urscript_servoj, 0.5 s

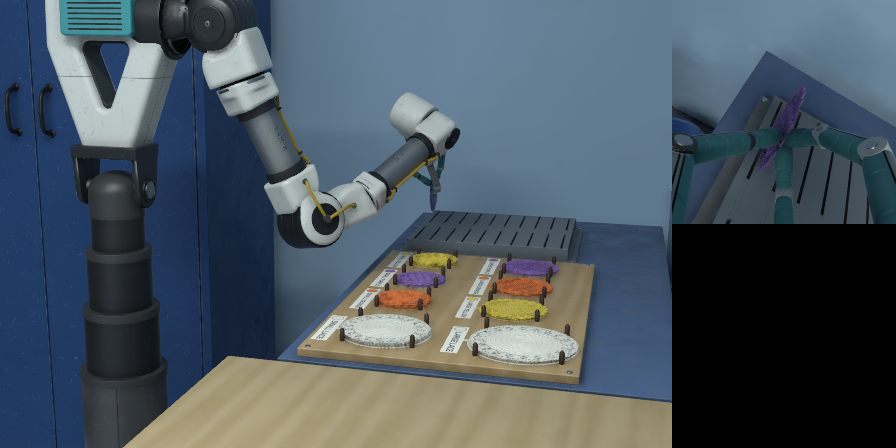R joints 5 20 37 103 -139 71 -120, 603 -479 903, 79 -1 -61, -1 -100 0, 0, tips 0 -8 198, 4 3 199, -5 3 198. Torso joints 385. Base. Camera -1578 -878 1300, 94 27 -22, 28 -96 0
servoj([0.0896, 0.3410, 0.6417, 1.8031, -2.4287, 1.2462, -2.0893])
rq_move(255)
set_thumb([0.000, -0.008, 0.198])
set_index([0.004, 0.003, 0.199])
set_middle([-0.005, 0.003, 0.198])
set_torso([0.385])
set_base([0.000, 0.000, 0.0000])

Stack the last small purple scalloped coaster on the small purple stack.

servoj([0.0461, 0.3445, 0.7016, 1.9024, -2.3938, 1.3231, -2.0090])
rq_move(241)
set_thumb([0.000, 0.004, 0.194])
set_index([-0.013, -0.007, 0.190])
set_middle([0.012, -0.007, 0.191])
set_base([0.000, 0.000, -0.0002])
